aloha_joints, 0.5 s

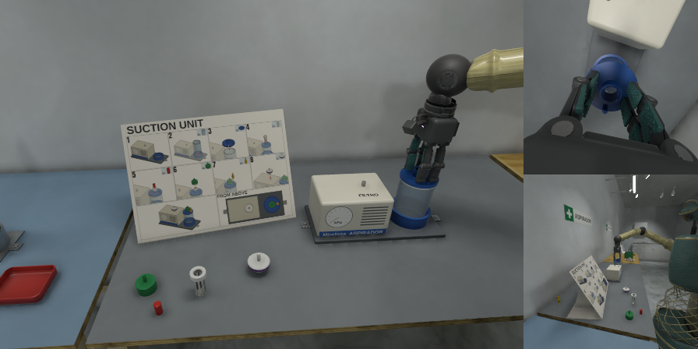R joints 119 21 64 94 117 75 -34, 751 26 165, 0 0 -100, 99 12 0, 48. Torso joints 479. Base. Camera 30 380 597, 84 5 -54, 5 -100 -1
[2.080, 0.368, 1.116, 1.648, 2.039, 1.307, -0.585, 0.43, 0.479, 0.000, 0.000, 0.000]

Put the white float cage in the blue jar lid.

[2.112, 0.369, 1.140, 1.626, 2.072, 1.352, -0.602, 0.43, 0.480, 0.000, 0.000, 0.000]
